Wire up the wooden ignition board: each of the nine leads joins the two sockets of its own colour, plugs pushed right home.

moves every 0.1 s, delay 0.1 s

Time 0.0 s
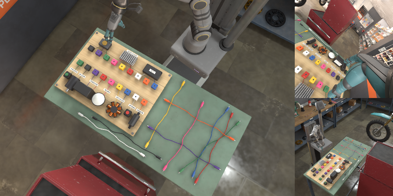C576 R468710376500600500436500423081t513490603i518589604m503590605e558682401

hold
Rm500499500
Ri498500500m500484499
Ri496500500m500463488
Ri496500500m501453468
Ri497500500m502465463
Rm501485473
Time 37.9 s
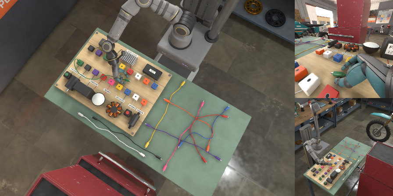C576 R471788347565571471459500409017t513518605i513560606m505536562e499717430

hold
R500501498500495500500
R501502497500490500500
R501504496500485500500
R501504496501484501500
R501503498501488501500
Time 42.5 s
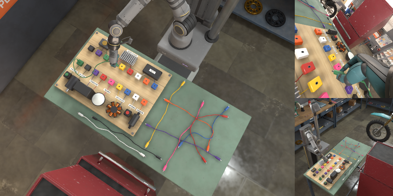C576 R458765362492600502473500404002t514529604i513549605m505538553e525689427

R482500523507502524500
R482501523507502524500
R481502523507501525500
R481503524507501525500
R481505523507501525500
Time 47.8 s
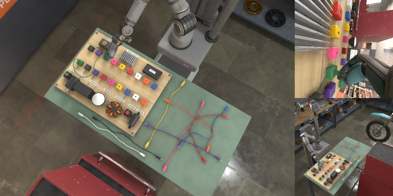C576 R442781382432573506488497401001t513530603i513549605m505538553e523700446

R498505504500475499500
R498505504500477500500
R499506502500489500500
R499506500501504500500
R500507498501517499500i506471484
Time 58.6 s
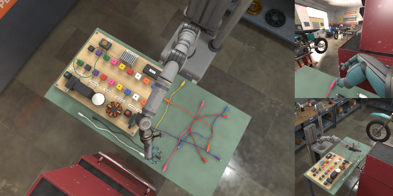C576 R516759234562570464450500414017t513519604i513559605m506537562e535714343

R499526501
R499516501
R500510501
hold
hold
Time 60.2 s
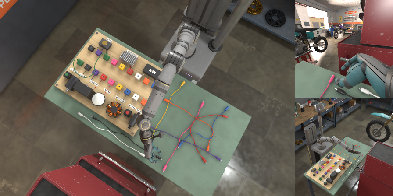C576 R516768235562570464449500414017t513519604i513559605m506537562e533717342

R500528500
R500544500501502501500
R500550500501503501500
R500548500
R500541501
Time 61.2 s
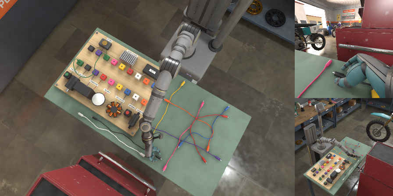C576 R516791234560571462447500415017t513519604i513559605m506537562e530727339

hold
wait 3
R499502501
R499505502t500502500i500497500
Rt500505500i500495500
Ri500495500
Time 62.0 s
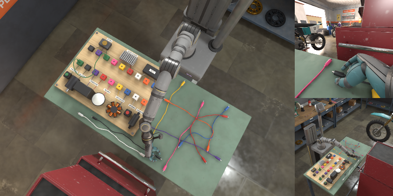C576 R516792234560571462447500415016t513519604i513559605m506537562e530728339

Rt499504500i500494500
Rt499504500i500494500
Rt499504500i500493499
Rt499504500i500492499
Rt499504500i500493500
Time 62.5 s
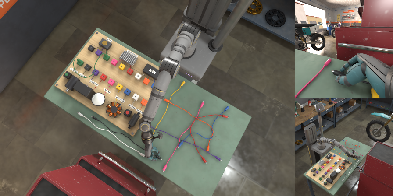C576 R515793234560570462447500415007t514525605i514553606m506537562e529728339

Rt499505500
Rt499504499i500496498
R501503500t500511496i502489495m500500498
Rt501518493i504482491m500500497
Rt501520492i504481491
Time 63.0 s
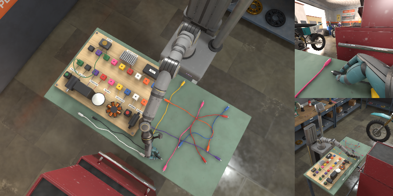C576 R515793235560570462447500415003t514527605i513548605m506537562e529728339

Rt501520492i504481491m500500497
hold
Rm500500497
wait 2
R500498500m500500498
R500492501
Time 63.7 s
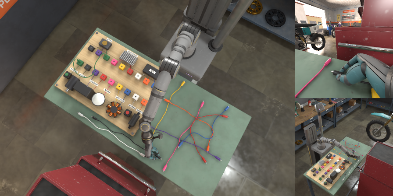C576 R515793234560570462447500415002t514528604i514547605m506537556e529728339

R500482501
R499471504501500501500t500514496i502487495m500500498
R498460509502501504500t499509497i501492497m500500498
R496452516504503507500
R494445524506504511500t500509497m500501499
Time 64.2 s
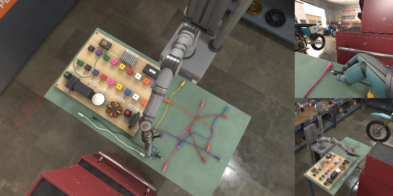C576 R515784236558572463446500416002t513527604i513548605m506537554e531722341

R493440531508505512500t501510497i502489496
R491438536509505513500t501512496i502487495
R490436538510505513500t502514495i503485494
R490436538510505514500t502516495i503484493e536460528
R490436538510506514500t502518494i503482492
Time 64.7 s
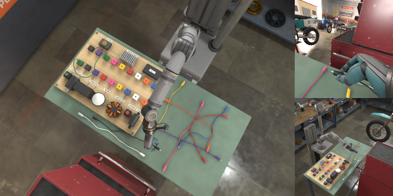C576 R512761248543584468441500419002t513528604i514547605m506538553e541701350

R490436538510506513500t502520493i503480491
R490436538511506513500
R489436538511505513500
R489437538511505513500
R489437538511506513500
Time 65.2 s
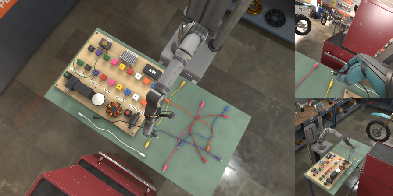C576 R508737263525594478435500424002t513528604i513547605m506538553e553690360

R490437538512506513500
R490437538512506513500
R491438539512506513500
R493441542512506512500
R497445547512505512500
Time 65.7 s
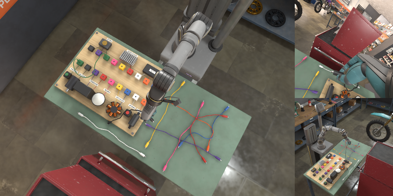C576 R504713279508599492429500429002t513528604i513547605m506538553e556685368

R503453553513505512500
R509463559513505512500
R515477564513506512500
R518491566513506511500
R511506566513506511500t503519493
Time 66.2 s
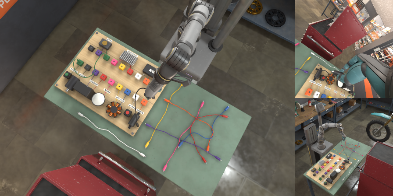C576 R507697301492599508424500435002t513528604i513547605m506538553e558681380

R501519563514505511500
R485532554514505511500e479503547
R474541544514505511500
R464547536514505511500
R459549532514505510500
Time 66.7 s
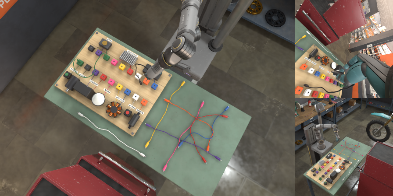C576 R505707324480594527420500440002t514528604i513547605m506538553e551680403

R456548530514505510500
R454547530514505509500
R452543531514505509500
R448539532514506509500
R445532533514506509500
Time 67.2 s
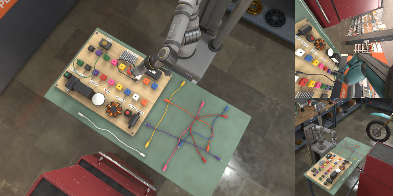C576 R487725338471584546416500446002t514528604i513547605m506538553e551680405

R443527534514505509500
R441523535514505509500
R440520536513505509500
R439519536510504507500
R439518537506502504500
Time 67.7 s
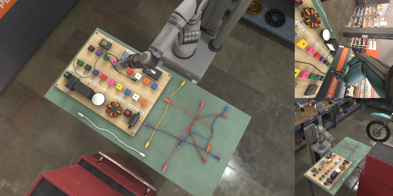C576 R465735353467570563412500453002t514528604i513547605m506538553e553679394

R438517537e496508453
R438516536
R436516532
R434516525
R432519513500499501500
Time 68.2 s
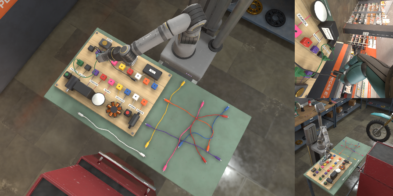C576 R441742367467567567411501455002t514528604i513547605m506538553e550683376

R432523500
R438532488
R447542483
R464552484
R479556489
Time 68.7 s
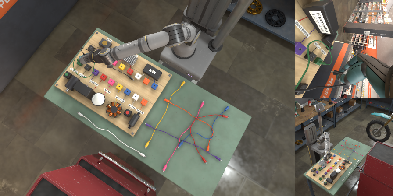C576 R417753368466566567411501455002t514528604i513547605m506538553e531695363

R491553493
R497545496t502516494i503483493
R499533498t502510497i502489496
R500522499t502508498i501491497
R500513500
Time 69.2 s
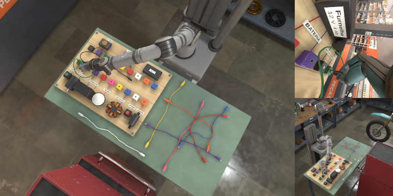C576 R413772365466566566411500454003t514528604i515548606m506538553e524707355

R500507500t501509497
R500504500
hold
hold
hold
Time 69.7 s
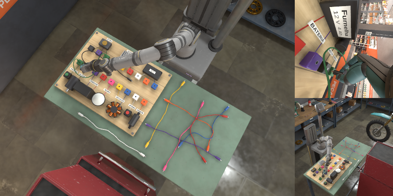C576 R413774365466566566411500454003t515528604i514548606m506538553e523709354

hold
hold
hold
R500500499
hold
Rt499509497
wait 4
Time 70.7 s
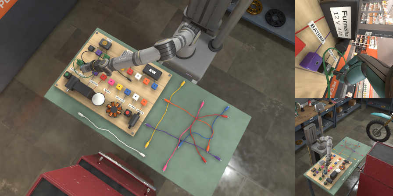C576 R413774365466566566411500454003t514528604i514548606m506538553e523709354

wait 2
R500503500498501502500
R500505500497501504500
R500507500
R500507501
R500506500
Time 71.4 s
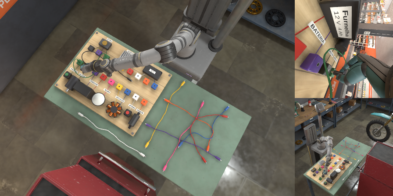C576 R413776365464567565411497455003t514528604i514548606m506538553e524711352

R500507500
R500506500
R501505501500498501500
R501504502500492501500
R502505502500484500500
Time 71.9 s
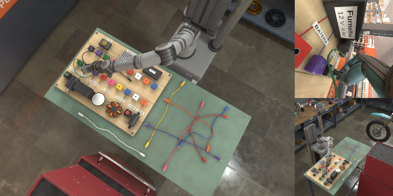C576 R413778365463567565411495454003t514528604i514548606m506538553e524713350

R503505502500479500500i502489496
R503505503500476499500t501511497i502487495
R503504503500475500500t502513496i503485494
R502504504500474499500t502515495i503483492e495498505
R502504504500475500500t502517494i503481491e493499506
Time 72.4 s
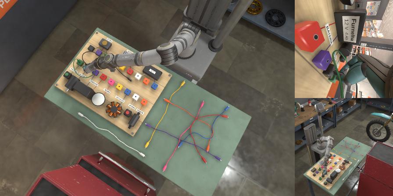C576 R414779365448566553426495433002t514528604i514548606m506538553e526711350

R502505505500479499500t502519493i501479490e491499507
R502505503500492499500t503519493
R500504501500506499500
R498504499500517499500i504480491
R498504499500523500500
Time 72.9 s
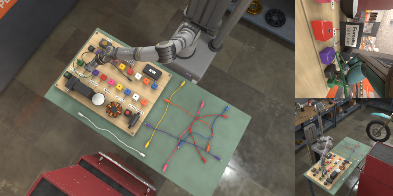C576 R414780366438567541441495419002t513528604i513547605m506538553e524711352

R498504498500525500500
R498504498500526500500
R498504498500526499500
R498504499500524499500
R499504500500511499500
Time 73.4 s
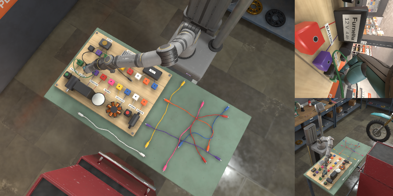C576 R414780365454567558419495442002t513528604i513547605m506538553e525713349

R501504501500497500500
R501504502500491500500
hold
hold
hold
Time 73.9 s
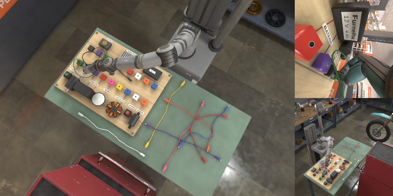C576 R414780365456567560417494445002t513529604i513548605m506538553e525714348

hold
R501504502501492499500t505522491i505476488
R501505503501485499500t506528487i506471483
R502505504501478499500t506528486i507470482
R502506504500476499500t506528486e496501503
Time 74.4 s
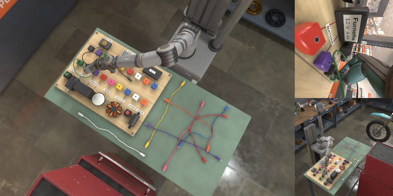C576 R414780365450567556423495437001t513529604i513548605m506538553e526713349

R502506504500475500500e493502505
R502506504500477499500e491502506
R501506503500490499500
R499506501500504499500t503529485i507469482
R498507499500517499500
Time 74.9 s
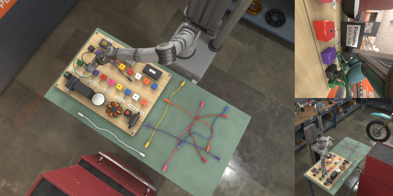C576 R414781366437567540442495419000t514530604i513548606m506538553e524713351

R498507498500523499500
R498507498500525499500
R498507499500523500500
R499507500500511500500
R500507502501496499500
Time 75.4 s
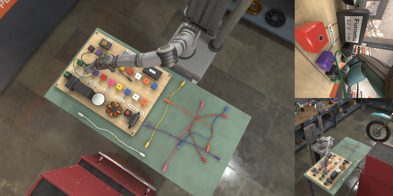C576 R414781365451567556422494438000t510530603i513548606m506538553e525714348

R501507503501483499500
R502507504501479499500
R501505504500483499500
R500503503t505522491i505475488
R499502502t501508498i501491497
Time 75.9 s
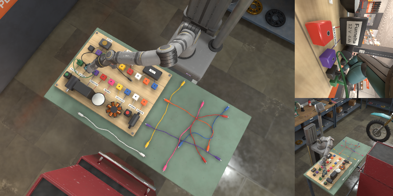C576 R414781365441566546434494425000t510531603i513549606m506538553e525714349

R499501501t499499500i500500499
R499500501t499499500i500501500
Rt500498500i500501500
Rt500498500i500501500
Rt500494500i499505499m500500501
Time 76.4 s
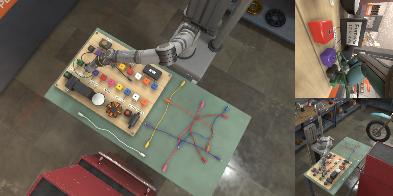C576 R414781366441567545436495423004t510528604i513552606m506538553e525713350

Rt502492500i500508499m500501503
Rt502495500i500506499m500499504
Rt502497501i500502500m500498506
R500499499t501497500i500502500m499499506
R503496497t501498500
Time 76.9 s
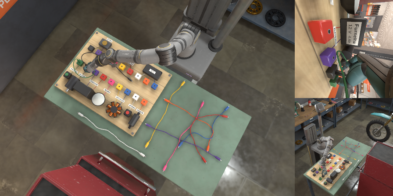C576 R414781366441567545436495424014t512521604i513558605m506537558e524713350

R506492495i500501500m500500502
R510487493m500500501
R513484491m500500501
R516481489m500500501
R517480488
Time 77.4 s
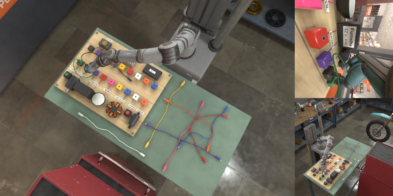C576 R417777363441567545436495424016t512519604i513560605m505537562e527710350

R514484490
R509489493
hold
hold
hold
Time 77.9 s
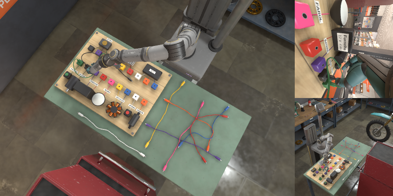C576 R421772360441567545436495423016t512519604i513560605m505537562e533704351

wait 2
R501496499
R503491498e505495502
R506483496
R509477495
R512475494498500497500
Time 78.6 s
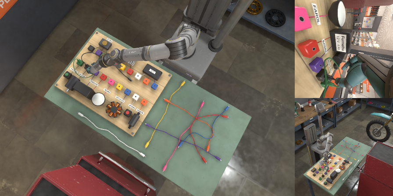C576 R423769359441567545436495423016t512519604i513560605m505537562e535702352

R515476493496500493500
R517478493494501491500
R517478494494501492500
R516477494494500493500
R517479494494500493500
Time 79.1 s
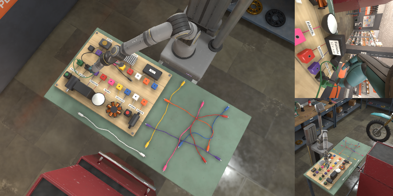C576 R429761357448575541434496425016t512519604i513560605m505537562e536689371

R518483494493500492500
R524487494491500489500
R531489493489500485500
R538491493487500482500
R542493492486500481500
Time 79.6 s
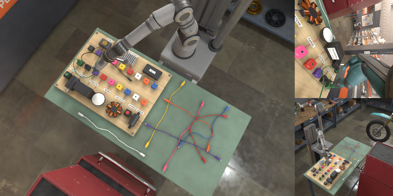C576 R438755355459585533433496426016t512519604i513560605m505537562e538683388

R544497492485500480500
R544499492485500480500
R544501493484500480500
R544503493484500480500
R543506494484500480500
